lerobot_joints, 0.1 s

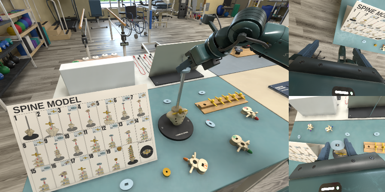R joints 82 76 -61 120 -102 72 30, 490 -304 310, 66 17 -73, 26 -97 1, 45. L joints 148 60 -118 108 -57 105 -135, 361 298 380, 0 0 -100, 0 -100 0, 110. Torso joints 325. Base. Head -18 38. Camera 111 -27 526, 75 -24 -62, -31 -95 0
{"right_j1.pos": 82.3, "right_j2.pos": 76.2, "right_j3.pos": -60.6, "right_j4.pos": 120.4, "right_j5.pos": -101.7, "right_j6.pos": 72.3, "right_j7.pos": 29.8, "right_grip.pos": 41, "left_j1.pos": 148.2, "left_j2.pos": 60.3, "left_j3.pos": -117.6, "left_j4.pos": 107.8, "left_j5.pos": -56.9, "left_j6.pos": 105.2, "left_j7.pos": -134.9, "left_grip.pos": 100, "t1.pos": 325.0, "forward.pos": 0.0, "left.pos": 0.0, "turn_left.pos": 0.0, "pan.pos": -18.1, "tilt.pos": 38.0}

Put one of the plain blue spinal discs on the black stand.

{"right_j1.pos": 81.7, "right_j2.pos": 76.5, "right_j3.pos": -60.8, "right_j4.pos": 120.7, "right_j5.pos": -102.2, "right_j6.pos": 71.6, "right_j7.pos": 30.0, "right_grip.pos": 28, "left_j1.pos": 148.2, "left_j2.pos": 60.3, "left_j3.pos": -117.6, "left_j4.pos": 107.8, "left_j5.pos": -56.9, "left_j6.pos": 105.2, "left_j7.pos": -134.9, "left_grip.pos": 100, "t1.pos": 325.0, "forward.pos": -0.2, "left.pos": 0.0, "turn_left.pos": 0.0, "pan.pos": -18.1, "tilt.pos": 38.0}
